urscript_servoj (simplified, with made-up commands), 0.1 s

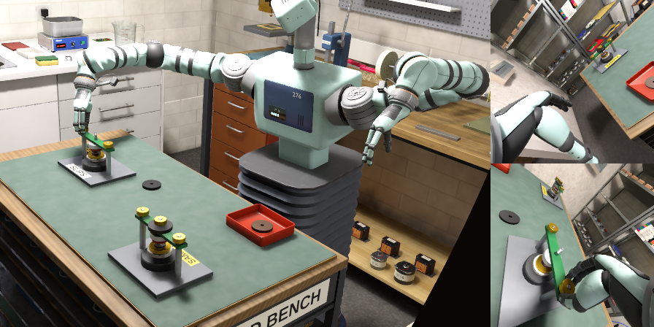R joints 61 86 -47 83 126 -71 -3, 553 -417 126, -1 -1 -100, 85 53 -2, 21, tips 13 24 104, 20 57 105, 5 57 105. L joints 72 126 -49 111 134 -74 33, 396 459 282, 0 0 -100, -100 0 0, 81, tips 13 10 103, 18 -89 104, 3 -90 105. Torso joints 240. Camera 1548 995 767, -72 -57 -40, -64 76 7
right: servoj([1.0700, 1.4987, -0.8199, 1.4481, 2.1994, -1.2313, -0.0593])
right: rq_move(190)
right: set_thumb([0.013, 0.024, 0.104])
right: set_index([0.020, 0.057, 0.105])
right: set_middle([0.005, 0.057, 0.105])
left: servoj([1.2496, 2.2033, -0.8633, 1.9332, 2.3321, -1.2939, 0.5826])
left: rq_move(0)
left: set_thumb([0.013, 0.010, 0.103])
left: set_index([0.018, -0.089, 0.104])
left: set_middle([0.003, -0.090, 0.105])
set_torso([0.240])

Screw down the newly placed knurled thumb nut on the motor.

right: servoj([1.1236, 1.5764, -0.9294, 1.6620, 1.7864, -1.1167, 0.6613])
right: rq_move(240)
right: set_thumb([0.015, 0.036, 0.100])
right: set_index([0.019, 0.048, 0.103])
right: set_middle([0.004, 0.048, 0.102])
left: servoj([1.2489, 2.2016, -0.8626, 1.9325, 2.3306, -1.2941, 0.5835])
